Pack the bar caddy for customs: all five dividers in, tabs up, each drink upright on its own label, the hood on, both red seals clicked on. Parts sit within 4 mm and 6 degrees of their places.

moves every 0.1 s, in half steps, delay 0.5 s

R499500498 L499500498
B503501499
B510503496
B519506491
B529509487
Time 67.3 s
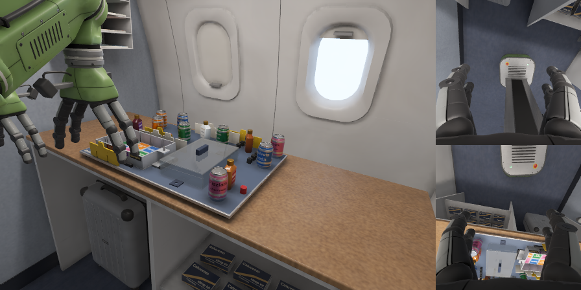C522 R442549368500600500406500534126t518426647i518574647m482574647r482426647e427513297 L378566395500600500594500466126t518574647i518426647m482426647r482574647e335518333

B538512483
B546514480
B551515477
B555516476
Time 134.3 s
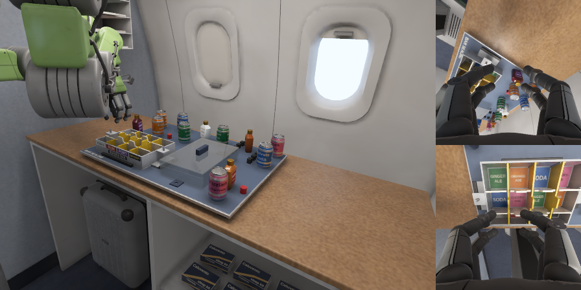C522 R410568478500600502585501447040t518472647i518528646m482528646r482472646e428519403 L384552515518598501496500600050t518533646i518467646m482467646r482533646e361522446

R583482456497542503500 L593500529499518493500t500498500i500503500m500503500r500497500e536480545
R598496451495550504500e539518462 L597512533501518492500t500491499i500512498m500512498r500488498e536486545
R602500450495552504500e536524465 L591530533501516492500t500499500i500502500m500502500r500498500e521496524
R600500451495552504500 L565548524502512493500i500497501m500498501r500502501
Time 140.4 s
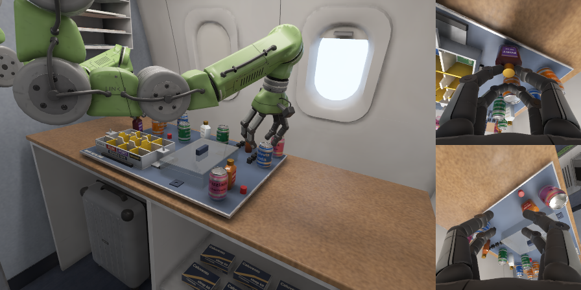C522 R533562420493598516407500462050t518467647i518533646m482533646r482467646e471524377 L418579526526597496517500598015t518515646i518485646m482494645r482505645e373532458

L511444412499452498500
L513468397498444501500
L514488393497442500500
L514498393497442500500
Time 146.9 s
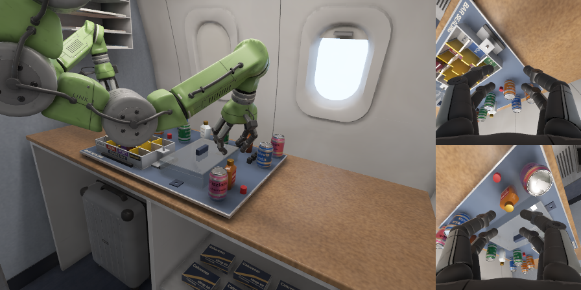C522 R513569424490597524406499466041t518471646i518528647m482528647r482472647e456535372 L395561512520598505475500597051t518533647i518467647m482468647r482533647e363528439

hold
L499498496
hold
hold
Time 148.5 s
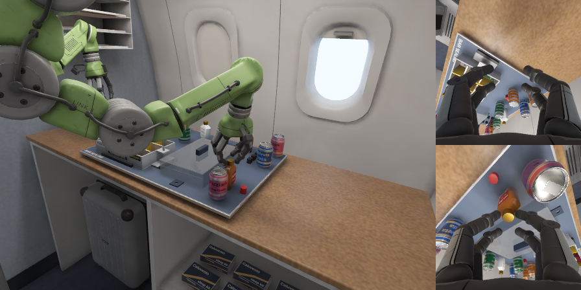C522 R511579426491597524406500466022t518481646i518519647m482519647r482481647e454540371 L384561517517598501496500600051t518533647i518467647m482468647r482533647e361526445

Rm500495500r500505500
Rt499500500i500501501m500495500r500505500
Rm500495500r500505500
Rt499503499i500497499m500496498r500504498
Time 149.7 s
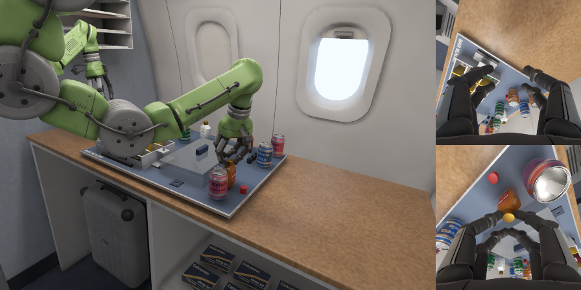C522 R511579426491597524406500466017t518484647i518517647m482506647r482493647e454540371 L384561517517598501496500600051t518533647i518467647m482468647r482533647e361526445

R493430501500504500500
R482416507500508500500
R468412522500518500500
R456422538500528500500
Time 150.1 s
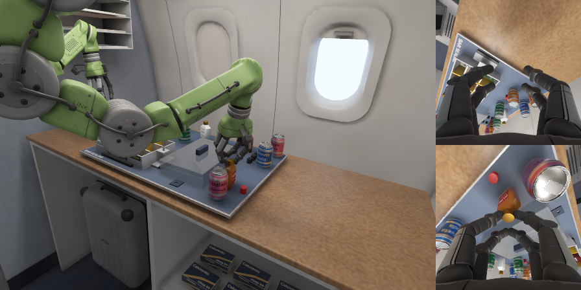C522 R511579426491597524406500466015t518485646i518516646m482505646r482495646e454540371 L384561517517598501496500600051t518533647i518467647m482468647r482533647e361526445

R452442561500536500500
R452462580501542502500
R441480582500544503500e494506534
R428492569501542502500e478502521
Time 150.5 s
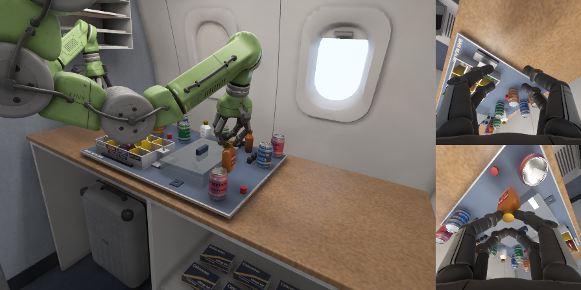C522 R509563427493597525404501470015t518485646i518516646m482505646r482495646e455534372 L384561517517598501496500600051t518533647i518467647m482468647r482533647e361526445

R410496540503538500500e462506496
R396498507503536500500e455514475
R392498484501534502500e457518465 Le500500503
R394498477500536503500e462508461
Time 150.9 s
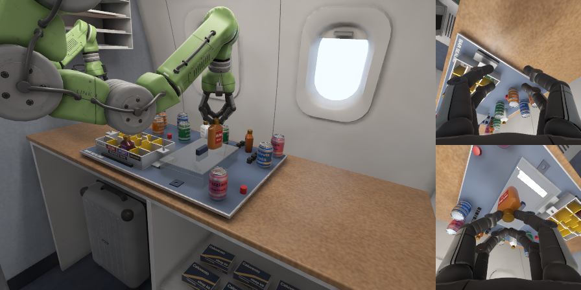C522 R499552442500597525400501499015t518485646i518516646m482505646r482495646e454531377 L384561517517598501496500600051t518533647i518467647m482468647r482533647e361526445

R400500496500540503500e472498476
R402502520500544503500e481496506
R400502537500548503500
R400500543500550500500
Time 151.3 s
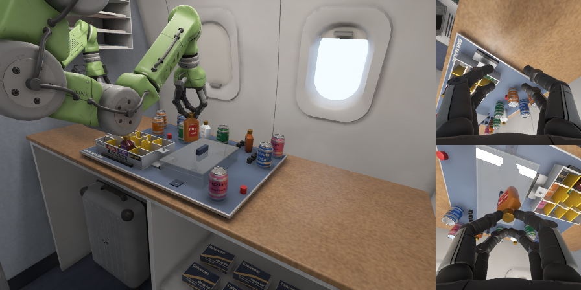C522 R479552449508597525404501527015t518485646i518516646m482505646r482495646e447533376 L384561517517598501496500600051t518533647i518467647m482468647r482533647e361526445

R400500543501550502500
R400498540501548502500
R400496540501548502500
R405498539501548502500
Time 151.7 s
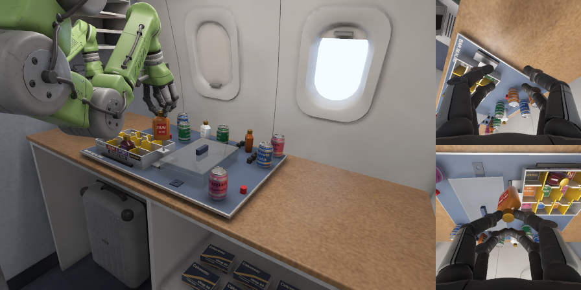C522 R457552450515597521417501555015t518485646i518516646m482505646r482495646e440534372 L384561516517598501496500600051t518533647i518467647m482468647r482533647e361526445

R412504538503544503500
R424510534503538503500
R450524521501524502500e479494531
R477534509501512502500e490510513
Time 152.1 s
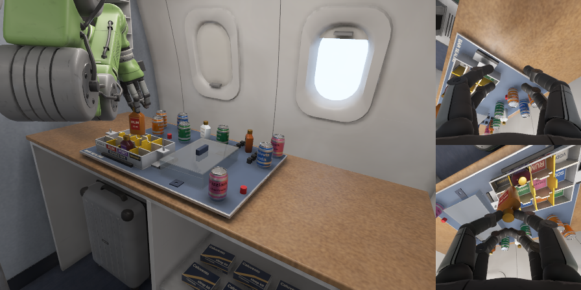C522 R436552460523596514443502582015t518485646i518516646m482505646r482495646e435529382 L384561517517598501496500600051t518533647i518467647m482468647r482533647e361526445

R493532501
R500520497503502503500
R503510497
Re502498499
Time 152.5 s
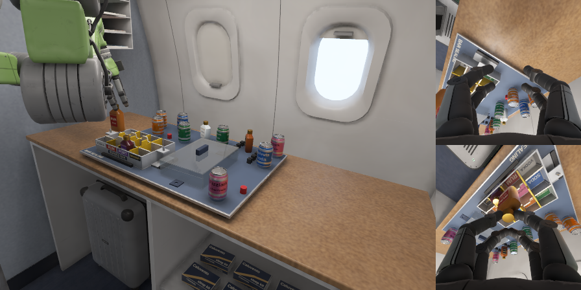C522 R417554468526596507470501596015t518485646i518516646m482505646r482495646e427521394 L384561517517598501496500600051t518533647i518467647m482468647r482533647e361526445

R499500498
hold
hold
hold
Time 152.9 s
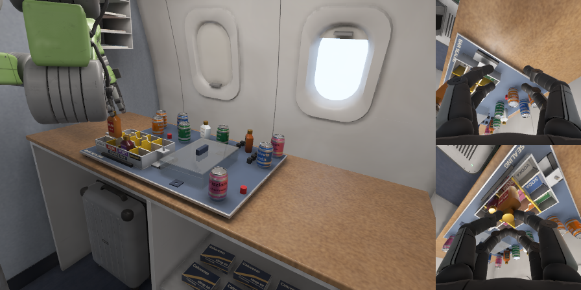C522 R416560468526596507474500597015t518485646i518516646m482505646r482495646e425524396 L384561517517598501496500600051t518533647i518467647m482468647r482533647e361526445

hold
hold
R503498495
hold
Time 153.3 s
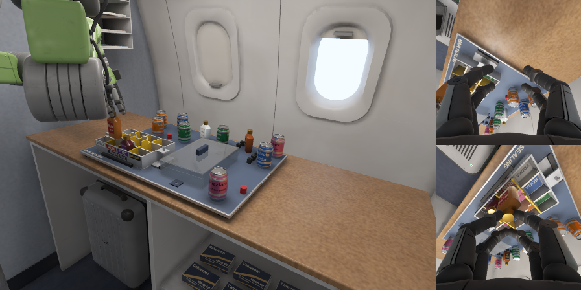C522 R415560469525596507474500597015t518485646i518516646m482505646r482495646e425524396 L384561517518598501496500600051t518533647i518467647m482468647r482533647e361525445

hold
hold
R502500496499502498500
R500502494499504498500
R500508494e498496501
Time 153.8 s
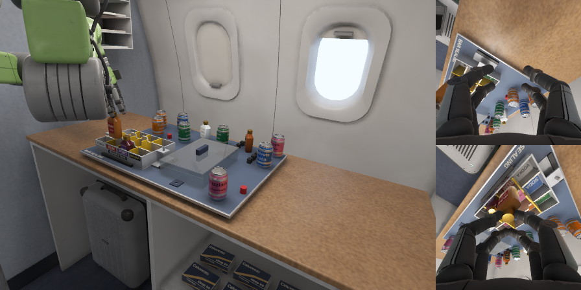C522 R416560468525596507474500597015t518485646i518516646m482505646r482495646e426524395 L384561517518598501496500600051t518533647i518467647m482468647r482533647e361525445

R499516496e500502500
R502522496500500500500e502510499
R502528496
R500534497
R500538497
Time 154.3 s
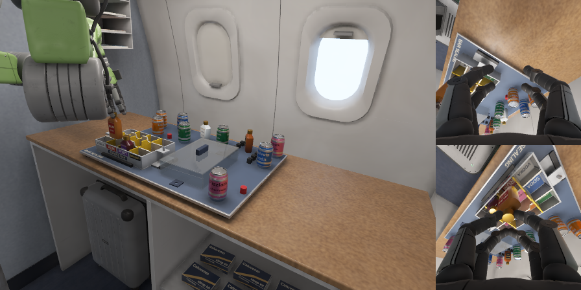C522 R416561468526596506476501597015t518485646i518516646m482505646r482495646e425524396 L384561517518598501496500600051t518533647i518467647m482468647r482533647e361525445

R500540497
R500536497
R500530497
R500524497
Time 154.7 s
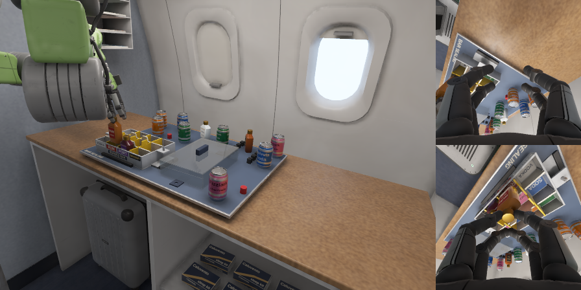C522 R416566468526596505476501597015t518485646i518516646m482505646r482495646e426526395 L384561517518598501496500600051t518533647i518467647m482468647r482533647e361526445

R500514497
R500504497
hold
R500500497
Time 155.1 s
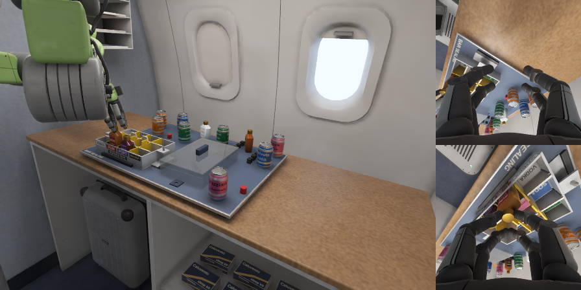C522 R416574468526596505476501597015t518485646i518516646m482505646r482495646e426531394 L384561517518598501496500600051t518533647i518467647m482468647r482533647e361526445

hold
hold
R500500497t500512495i500484493m500482491r500517491
Rt500504498i500494498m500494497r500506497
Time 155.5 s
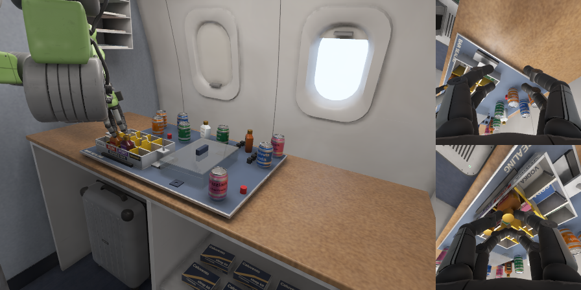C522 R416578468526596505476501597015t518485646i518516646m482505646r482495646e426534394 L384561517518598501496500600051t518533647i518467647m482468647r482533647e361526445

Rt500499500i500501500m500501500r500499500
Rt500499500i500501500m500501500r500499500
Rt500498500i500502500m500501500r500499500
R502498496t500498500i500502500m500502500r500498500
R503486497t500494500i500505500m500507500r500493500
R510470499t500489500i500511500m500518500r500483500
R527460504t500488500i500511500m500519500r500481500
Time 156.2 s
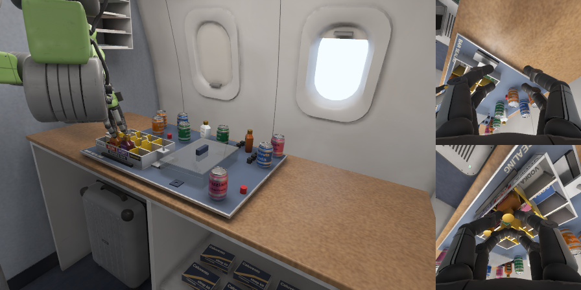C522 R416578468526596505476501597018t518484646i518517646m482507647r482493647e426534394 L384561517518598501496500600051t518533647i518467647m482468647r482533647e361526445

R548456507500498500500t500493500i500507500m500515500
R573466512500494497500t500499500i500502500
R592482516500494497500
R601492519500494497500
R605498521500492497500e532498507
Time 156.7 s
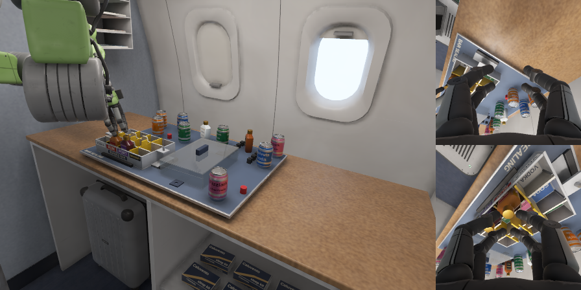C522 R417575468526596506476501597030t518477646i518522646m482514647r482486647e426533394 L384561517518598501496500600051t518533647i518467647m482468647r482533647e361525445

R605498521503492497500e531500508
R602498518503494497500e530500511
R602500518500494497500
R603498520502492496500
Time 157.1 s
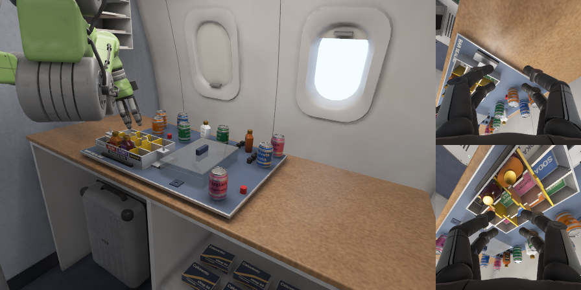C522 R431569471527596506473501596042t518471646i518529646m482528647r482472647e431530395 L384561517518598501496500600051t518533647i518467647m482468647r482533647e361526445

R603498520503492497500
R603498520503492497500
R603498520503494497500
R603498520502494496500
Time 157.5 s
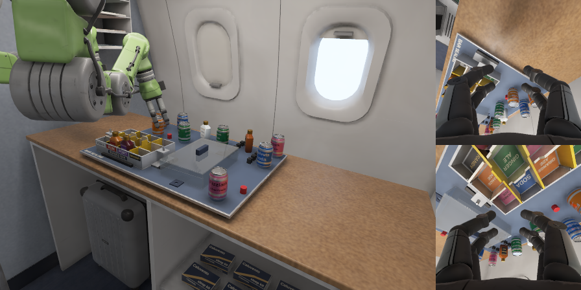C522 R454569476527596508468501595042t518471646i518529646m482528647r482472647e438530396 L384561517518598501496500600051t518533647i518467647m482468647r482533647e361526445

R603498520500492497500
R602498518502492499500
R603498520503492497500
R602498521503494497500
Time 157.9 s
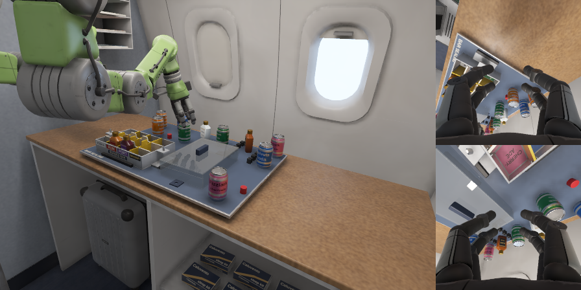C522 R476569481528595511462501593042t518471646i518529646m482528647r482472647e446529401 L384561517518598501496500600051t518533647i518467647m482468647r482533647e361526445

R599498521503494497500
R598498519503492497500
R590498516503494497500
R578498515503494497500
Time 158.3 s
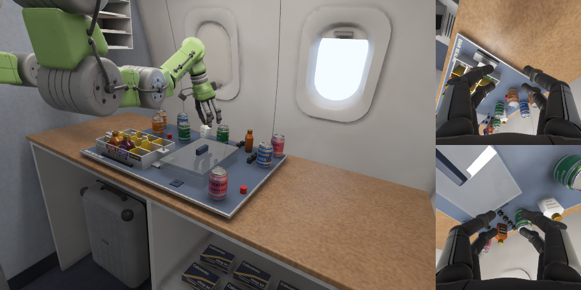C522 R499569486528595512458501591042t518471646i518529646m482528647r482472647e455526408 L384561517518598501496500600051t518533647i518467647m482468647r482533647e361526445

R559498513
R542496509502496499500
R522498505
R508498501
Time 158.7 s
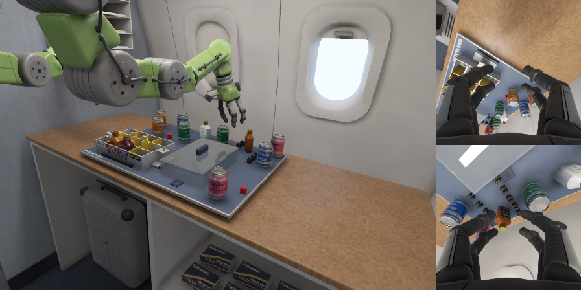C522 R521569491529595514453501588042t518471646i518529646m482528647r482472647e467521414 L384561517518598501496500600051t518533647i518467647m482468647r482533647e361526444

R500498497502500499500
hold
hold
R499500498
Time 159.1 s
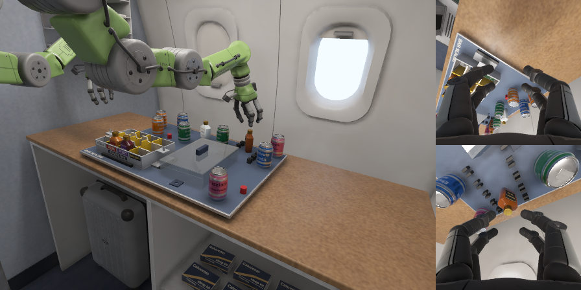C522 R535569494529594516450500587042t518471646i518529646m482528647r482472647e475515419 L384561517517598501496500600051t518533647i518467647m482468647r482533647e361526444

hold
hold
hold
hold
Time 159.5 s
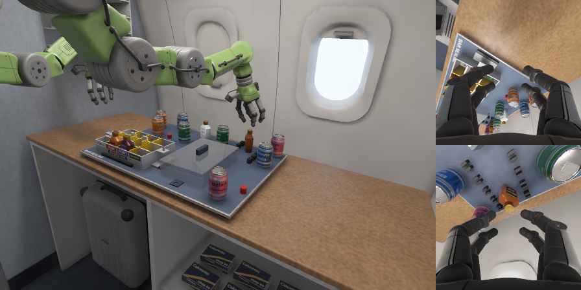C522 R537568494529594517450500586042t518471646i518529646m482528647r482472647e476515419 L384561517517598501496500600051t518533647i518467647m482468647r482533647e361525444

hold
R497498497
R496498498
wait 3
R502512499t500504500i500495500m500495500r500505500
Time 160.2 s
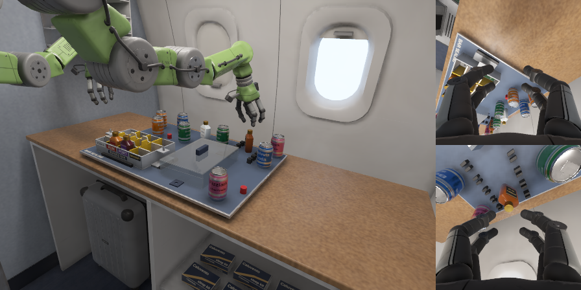C522 R537569494529594517450500586042t518471646i518529646m482528647r482472647e476515419 L384561517517598501496500600051t518533647i518467647m482468647r482533647e361525444

R507528502
R510536505t500504500i500495500m500495500r500505500
R510534505502500499500t500504500i500495500m500495500r500505500
R507528502t500504500i500495500m500495500r500505500
R506520500t500504500i500495500m500495500r500505500
